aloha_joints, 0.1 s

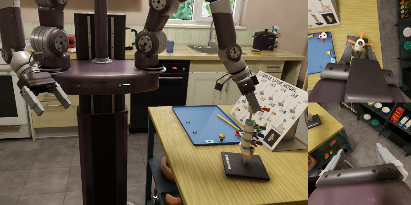R joints 41 -8 52 137 97 52 -10, 298 -164 303, 58 53 -62, 74 -65 13, 94. L joints 52 17 28 115 40 -14 -24, 293 540 272, 19 49 -85, 94 -35 0, 43. Torso joints 843. Base. Camera 1101 -48 627, -90 23 -36, 22 97 4
[0.899, 0.292, 0.495, 2.010, 0.706, -0.249, -0.419, 0.46, 0.710, -0.142, 0.911, 2.384, 1.697, 0.902, -0.183, 1.00, 0.843, 0.000, 0.000, 0.000]

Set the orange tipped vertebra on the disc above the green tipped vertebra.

[0.901, 0.302, 0.589, 1.949, 0.603, -0.283, -0.315, 0.35, 0.709, -0.142, 0.911, 2.385, 1.697, 0.902, -0.183, 1.00, 0.843, 0.000, 0.000, 0.000]
